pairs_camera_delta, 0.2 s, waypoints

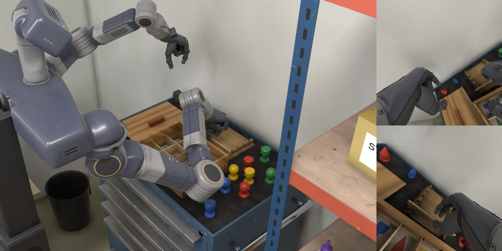R 87 29 1698, 2 80 60, 72 -43 55, 13, tips 15 33 124, 24 61 125, 6 61 125, -10 41 66, -21 39 60. L -38 -220 1662, 0 81 58, -76 38 -53, 24, tips 15 -20 124, 15 -74 125, 6 -43 74, -10 -40 66, -22 -39 60. Base. Camera 1090, 0 -81 -58

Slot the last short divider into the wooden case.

R: position x=+0 y=+4 z=+3 rotation rx=+0.0 ry=+2.7 rz=+2.0 grip=+1 thumb thumb_x=+0 thumb_y=+0 thumb_z=+0 index index_x=+0 index_y=+0 index_z=+0 middle middle_x=+0 middle_y=+0 middle_z=+0 little little_x=+0 little_y=+0 little_z=+0 | L: position x=+0 y=+0 z=+0 rotation rx=+0.0 ry=+0.0 rz=+0.1 grip=+1 thumb thumb_x=+0 thumb_y=+0 thumb_z=+1 index index_x=+0 index_y=+0 index_z=+0 middle middle_x=+0 middle_y=+0 middle_z=-1 ring ring_x=+0 ring_y=+0 ring_z=+0 little little_x=+0 little_y=+0 little_z=+0 | base forward=+0 left=+0 turn_left=+0.0
